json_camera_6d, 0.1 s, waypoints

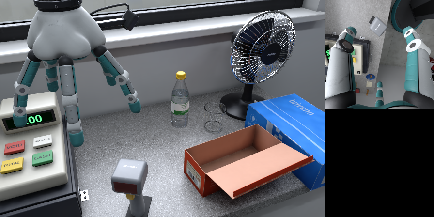R -134 -10 433, 1 84 55, -42 50 -76, 158, tips 0 -90 147, 85 -28 147, 53 73 147, -53 73 147, -85 -28 147. Camera 612, -1 -84 -55
{"arm": {"position": [-0.134, -0.010, 0.433], "rotation": [0.909, 0.219, -0.355, -0.417, 0.503, -0.757], "gripper": 0.158, "thumb": [0.000, -0.090, 0.147], "index": [0.085, -0.028, 0.147], "middle": [0.053, 0.073, 0.147], "ring": [-0.053, 0.073, 0.147], "little": [-0.085, -0.028, 0.147]}}

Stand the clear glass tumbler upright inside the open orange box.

{"arm": {"position": [-0.134, -0.010, 0.433], "rotation": [0.909, 0.219, -0.355, -0.417, 0.503, -0.757], "gripper": 0.158, "thumb": [0.000, -0.087, 0.147], "index": [0.085, -0.028, 0.147], "middle": [0.050, 0.070, 0.147], "ring": [-0.050, 0.070, 0.147], "little": [-0.081, -0.026, 0.147]}}
